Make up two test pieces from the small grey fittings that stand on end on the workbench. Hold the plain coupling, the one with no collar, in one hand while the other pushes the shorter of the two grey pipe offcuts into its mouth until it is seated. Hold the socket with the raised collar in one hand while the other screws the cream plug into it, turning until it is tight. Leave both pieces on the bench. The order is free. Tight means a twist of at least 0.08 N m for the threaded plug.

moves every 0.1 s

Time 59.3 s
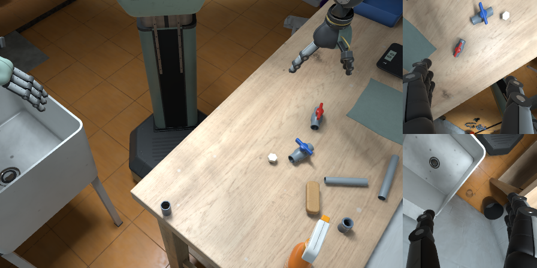C555 R382673392500600500600500509126t500425645i523574647m500574647r477574647e351581458 L581677426500600500400500490126t500576645i523426647m500426647r477426647e599587497

R500499501 L500499501
Ri500503499r500503499
Ri500511495r500511495
Ri500517491r500517491
Ri500521487r500521487
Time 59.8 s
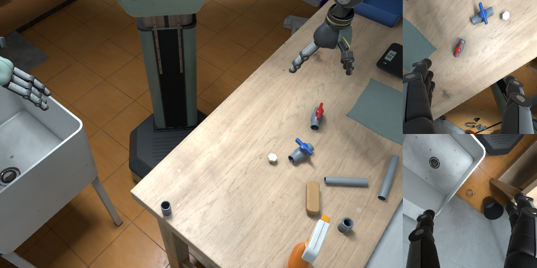C555 R383673392500600500600500510126t500425645i523586641m500574647r477586641e352581458 L581677426500600500400500490126t500576645i523426647m500426647r477426647e599587497

Ri500517489r500517489
Ri500511492r500511492
Ri500508494r500508494
hold
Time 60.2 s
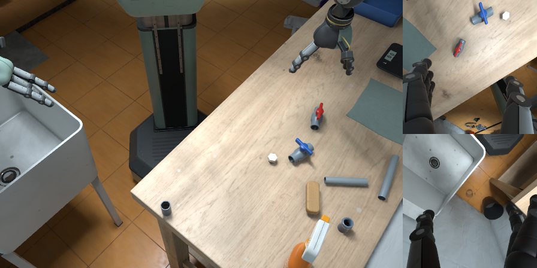C555 R383673392500600500600500510126t500424645i523601630m500574647r477601630e352581458 L581677426500600500400500490126t500576645i523426647m500426647r477426647e599587497

hold
R499500501
R497500501499503499500
R494500501498507497500
R491501501498511495500e489507509
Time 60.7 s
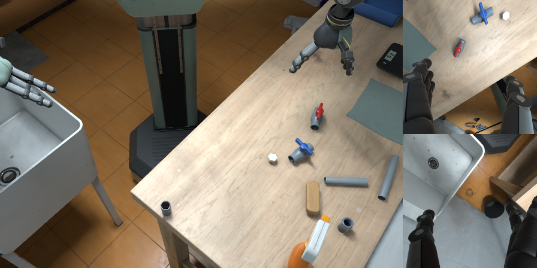C555 R382673391502600499600498504126t500424645i523603629m500574647r477603629e349583459 L581677426500600500400500490126t500576645i523426647m500426647r477426647e599587497

R488502501497516494500e486509513 L499499502
R486503500496520492500e482514516
R485506500497523489500e477520519
R486509500497526487500e476525520
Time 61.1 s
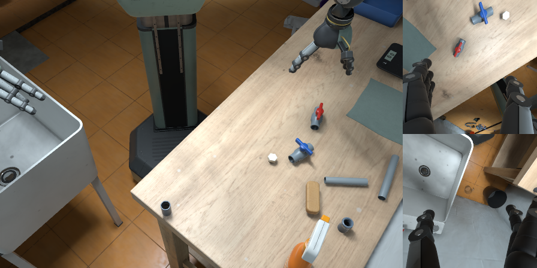C555 R376675391514599492596484476126t500424645i523603629m500574647r477603629e341589467 L581677426500600500400500490126t500576645i523426647m500426647r477426647e599587497

R490512499498528485500e476530520
R495514497499529482500e476536519
R500516496501530480500e477541517
R506518494502530478500e479546515
